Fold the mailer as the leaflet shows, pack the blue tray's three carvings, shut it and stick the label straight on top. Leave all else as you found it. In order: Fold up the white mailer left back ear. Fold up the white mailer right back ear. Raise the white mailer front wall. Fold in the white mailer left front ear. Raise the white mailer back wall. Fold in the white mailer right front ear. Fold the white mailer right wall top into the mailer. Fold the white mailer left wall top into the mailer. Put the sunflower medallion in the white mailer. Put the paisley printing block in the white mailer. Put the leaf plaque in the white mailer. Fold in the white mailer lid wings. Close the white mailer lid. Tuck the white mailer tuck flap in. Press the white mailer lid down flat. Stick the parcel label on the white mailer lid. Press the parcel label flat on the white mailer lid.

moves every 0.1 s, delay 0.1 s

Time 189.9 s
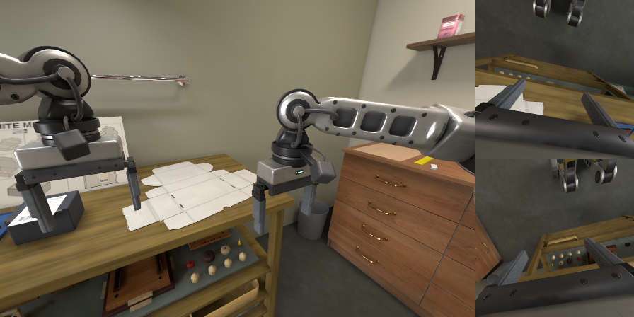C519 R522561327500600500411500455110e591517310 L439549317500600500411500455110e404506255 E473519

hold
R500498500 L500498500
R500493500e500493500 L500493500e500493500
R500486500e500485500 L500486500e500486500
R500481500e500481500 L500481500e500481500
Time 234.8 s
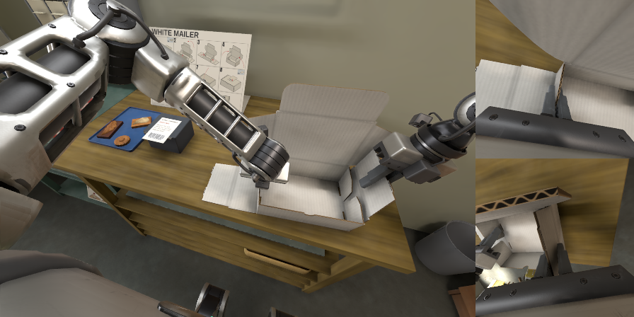C548 R573589309471596506594529481012e621521244 L518610332510587548598500479002e455521324 E517548

hold
hold
hold
hold
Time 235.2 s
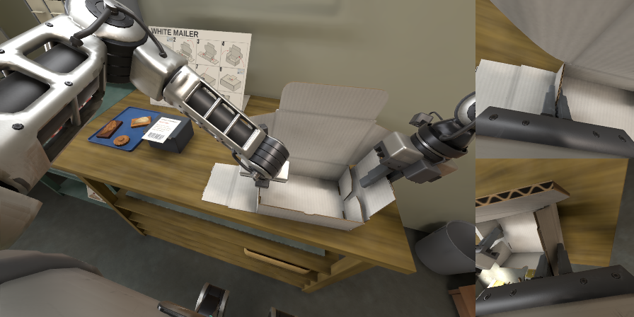C548 R572589309472596506594529481012e621521244 L517609332510588547598500479002e455521324 E517548

R510501498498500492540
R519502495496500485540
R522501492496500482540
R522501488497500483540
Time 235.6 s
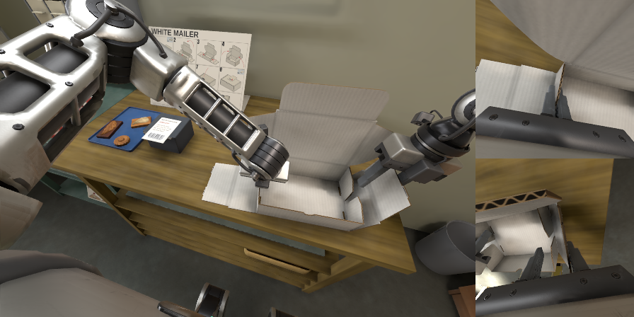C548 R578590307486599502597514480054e620518245 L517609332510587547598500479002e455521324 E517548

R512504482498500489531
R501507479
R497506486
R498503495
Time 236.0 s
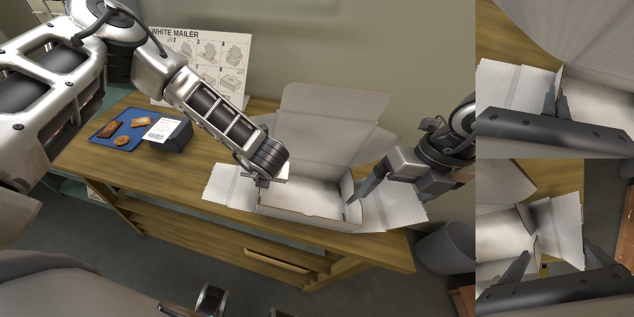C548 R582591300500600500598500480100e621518242 L517609331510588547598500478002e454521324 E517548

hold
hold
R501506493500504500510 L500502501501500500509
R502510487500507500500
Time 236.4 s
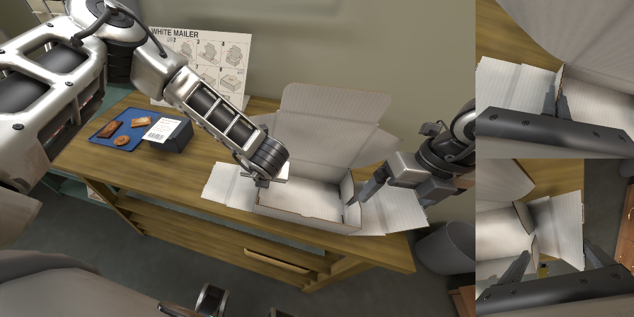C548 R582593298500600499598500478110e621518241 L517609331510588547598500478002e455521324 E517548

R502509493 L500502500
R502507502
R502507508 L500502500501500500509
R503507509 L501503500
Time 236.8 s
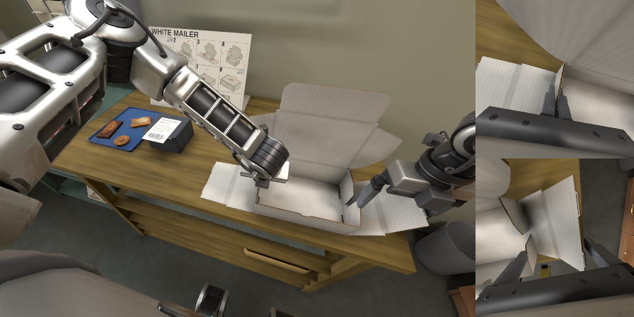C548 R582596298499600500597500474110e622520241 L517610332510587548598500479003e455521324 E517548

R502505505 L501509500500503500500
R501503502 L500515500499506500500
L499515499
hold
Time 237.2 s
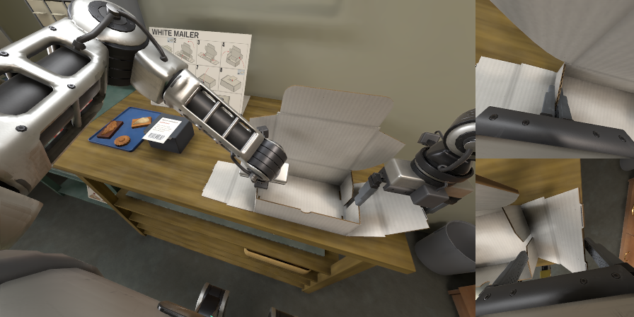C547 R583597299499600500597500474110e621520242 L518611332512588546597500474003e454522324 E517548

hold
hold
R504485500502502507500 L499511500501501500490
R510471499504503515500e510497465
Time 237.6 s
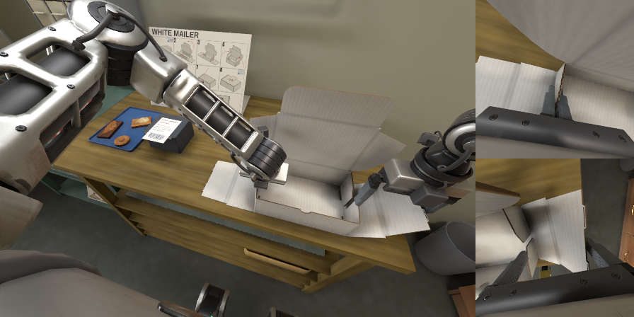C548 R584594299495600501596505473110e622520239 L518611332512588546597500474003e454522324 E517548

R523470497505502518500
R535477496505500519500
R541489492505500519500
R539500491505500517500
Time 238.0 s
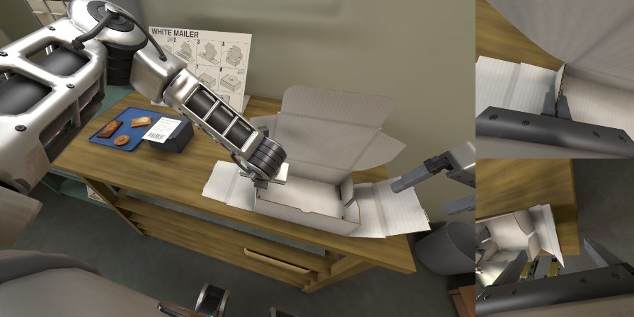C548 R597584296467594510590534473110e626524220 L518611332512588546597500474002e454522324 E517548

R524503494503500510500
R508502499
hold
R500501501
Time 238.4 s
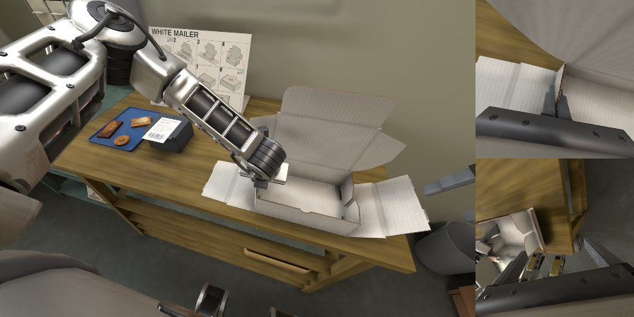C548 R603585294459590512587543474110e626526216 L518611332512588546597500474002e454522324 E517548

R501502500500500501460
R507506499502500507460
R513512498504500514460
R512519498505500518477
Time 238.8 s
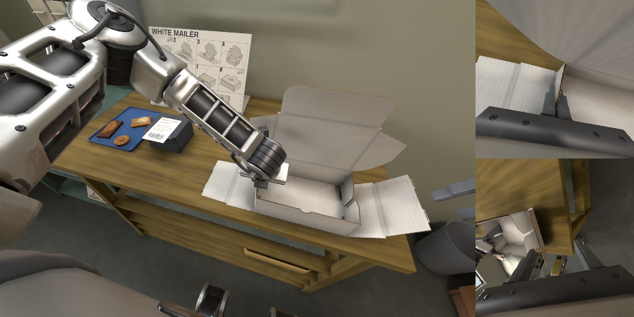C548 R606587294449585515581553476064e626528215 L518611332512588546597500474002e454522324 E517548

R505525499505500518500
R495531502505500518500
R485533505505500517500
R470523510504500514500
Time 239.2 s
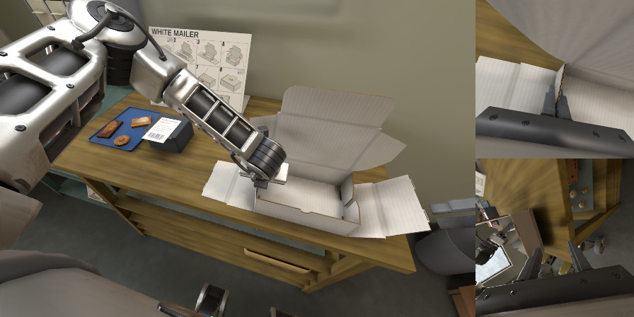C548 R604600294428566521563575481050e626533220 L518611332512588546597500474002e454522324 E517548

R456509514503500510500e499505513
R449499516e499500510
R448493516501501501500e500496507
R450484515504505499500
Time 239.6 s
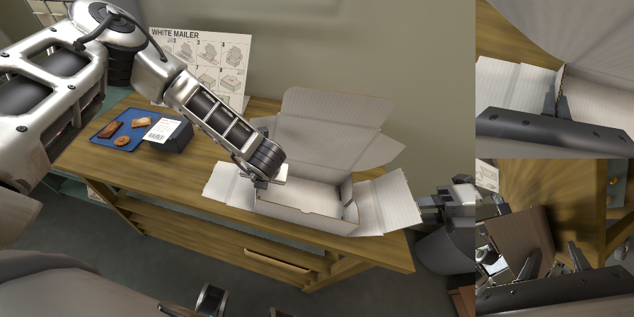C547 R583601301423559524556581483050e626534225 L518611332512588546597500474002e454522324 E517548

R456478513506510497500
R471482509506510496500
R485491506505507495500
R491496506504506494500
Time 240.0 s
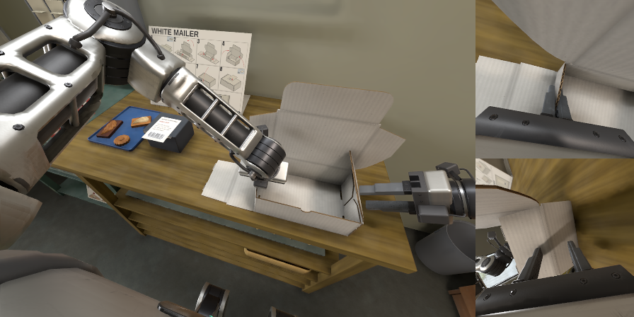C548 R570593305430561539559579483050e626531220 L518610332513588545596499474002e453522324 E517548

R492497506503506493500
R494500508502506489500
R496504509501506485500e499488512
R497505511501505483500e499492515
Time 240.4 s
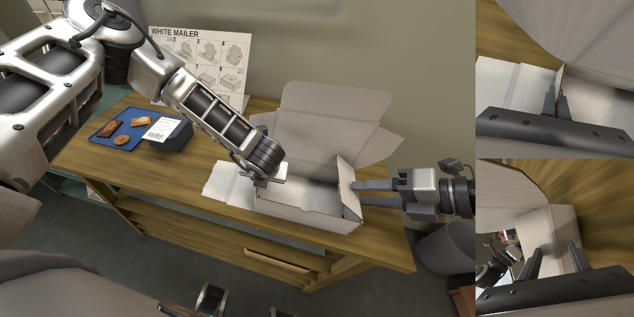C548 R567593307445570547570569479050e626527222 L518611332513588546597500474002e453522325 E517548

R498507511500504482500e498498519 L500511500502501500500
R499510509499504481500e498499521
R500511508498503481500
R501514508498502481500
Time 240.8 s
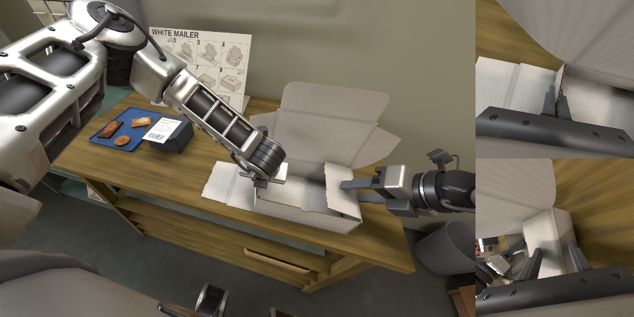C547 R566596310468582548585548475050e625526230 L518611332512588545597500475002e454522325 E517548

R502517508498502481500
R502518508497502481500
R503519507497502481500e486500538
R507520504497501480500e486498535
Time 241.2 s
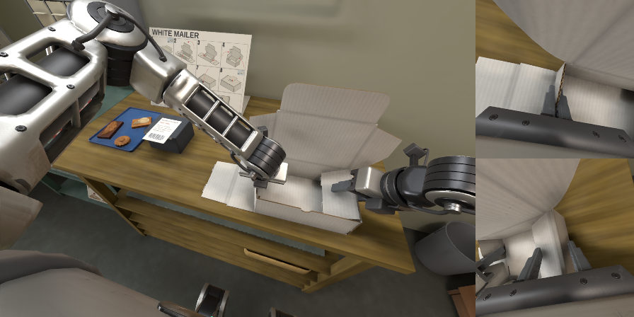C548 R566602312492589546594522473050e621526244 L518611332512588545597500475002e454522324 E517548

R510519502497501482500
R508514501497501488500
hold
hold
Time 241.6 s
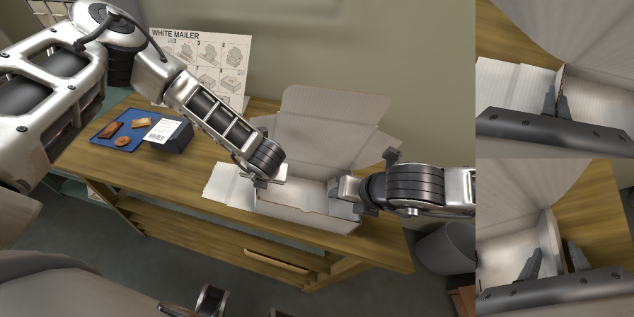C548 R568608312508590543596505472050e617527253 L518612332512588545597500474002e454522324 E517548

hold
R508505499499500497460
R512507498499500495460
R511505499499501496461
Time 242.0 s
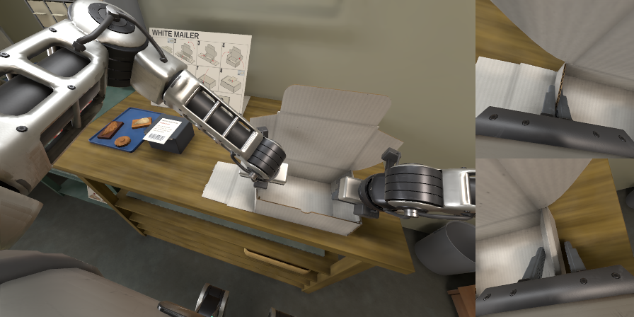C548 R570609311511590542596502472011e618527252 L518612332512588545597500474002e454522324 E517548

R508502500 L499511500
hold
hold
hold
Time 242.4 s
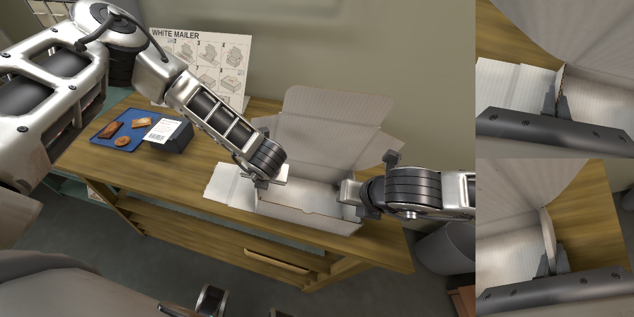C548 R571609311512590542596500472008e618527252 L518612332513588545596500473002e455523324 E517548

hold
R503503502500501500509
R501505502
R501510502
R501515502500501500509
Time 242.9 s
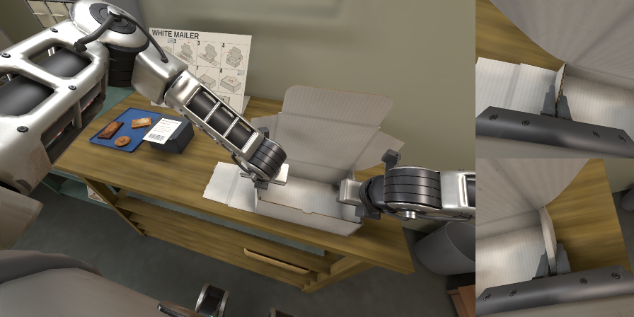C547 R571610311512590542596500472009e617527253 L518612332513588545596500473002e454523325 E517548

R501520501
R501521501
R501521501
R501519501500500500500
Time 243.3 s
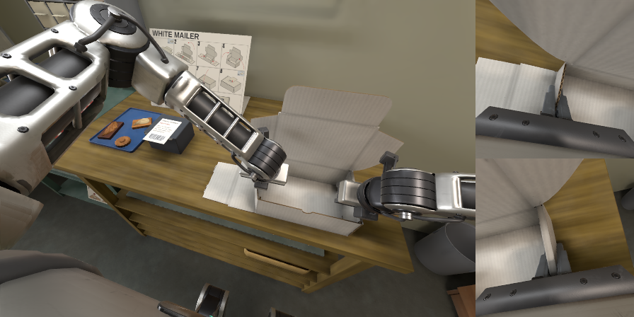C547 R571612312512590541596500471010e617529254 L518612332513588545596500473002e455523325 E517548

L498511501
hold
R501516502502500499490 L498511501503500500540
R501513503 L498509501503500500540
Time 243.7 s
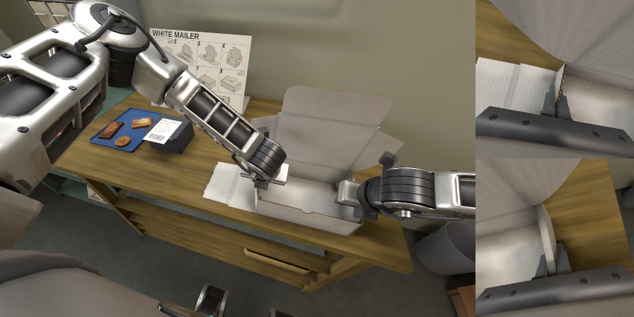C547 R571612312512591540596500471009e617529254 L518612332513588545596500473002e455523325 E517548

R500509503 L498503500503500499539
R500508503 L497485495
L495467491e491476497
Re498502504 L491459490500501500500e484469495
